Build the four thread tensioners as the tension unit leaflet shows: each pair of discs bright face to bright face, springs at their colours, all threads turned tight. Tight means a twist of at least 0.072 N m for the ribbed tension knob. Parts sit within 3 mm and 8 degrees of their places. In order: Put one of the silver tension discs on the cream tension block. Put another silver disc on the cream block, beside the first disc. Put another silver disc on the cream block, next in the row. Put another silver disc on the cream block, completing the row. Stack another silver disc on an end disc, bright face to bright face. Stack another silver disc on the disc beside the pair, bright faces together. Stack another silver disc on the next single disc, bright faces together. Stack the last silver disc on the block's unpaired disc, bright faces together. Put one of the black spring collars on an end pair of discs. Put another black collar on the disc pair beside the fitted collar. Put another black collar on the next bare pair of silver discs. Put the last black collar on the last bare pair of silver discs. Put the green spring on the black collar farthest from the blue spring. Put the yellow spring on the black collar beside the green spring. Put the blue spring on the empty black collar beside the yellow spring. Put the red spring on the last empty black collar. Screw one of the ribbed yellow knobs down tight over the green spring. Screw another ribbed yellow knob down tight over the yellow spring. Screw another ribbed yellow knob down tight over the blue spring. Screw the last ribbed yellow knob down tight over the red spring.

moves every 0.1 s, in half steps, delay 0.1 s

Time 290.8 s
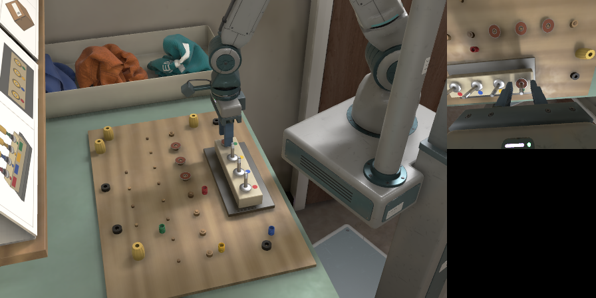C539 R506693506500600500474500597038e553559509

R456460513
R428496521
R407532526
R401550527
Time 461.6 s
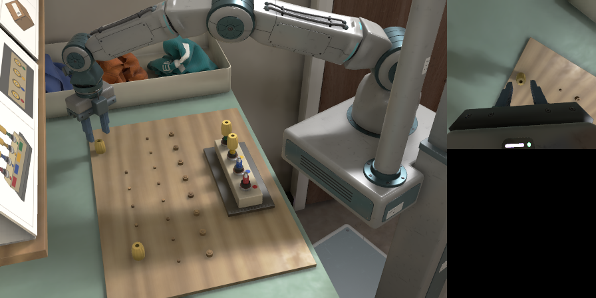C539 R425699513500600500565500576037e509614506

hold
R500500500500500500500
hold
hold
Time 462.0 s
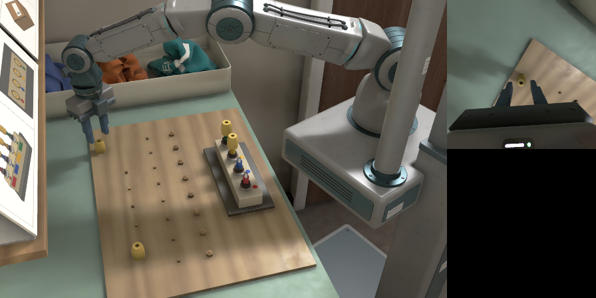C539 R425699513500600500562500578037e509615506

R502516499
R502532499500498500500
R502542499
R498536501
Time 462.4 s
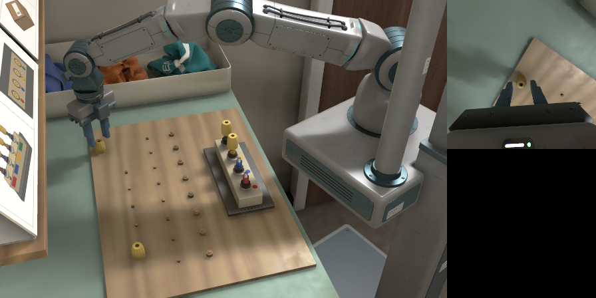C539 R425704513500600500562500579037e508617506

R500528500
R500516500
R500506500
hold
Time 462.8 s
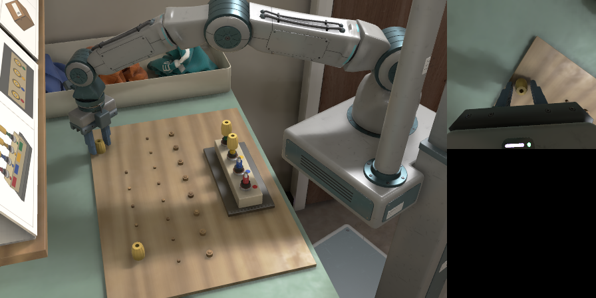C539 R425708513500600500562500579037e507620507

hold
R500500500500498500480
hold
hold
hold
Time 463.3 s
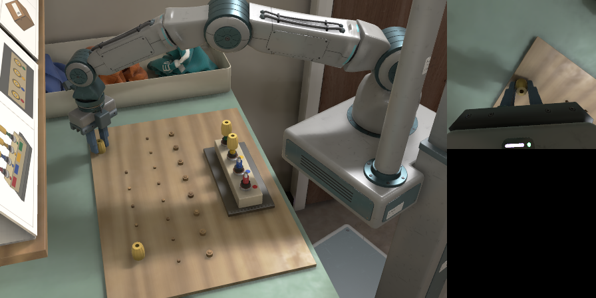C539 R425708513500600500561500579024e507620507

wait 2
R503480501500494500504
R508460497500486500500
R531442489501476502500
R559440477500468500500
R587448464500462500500
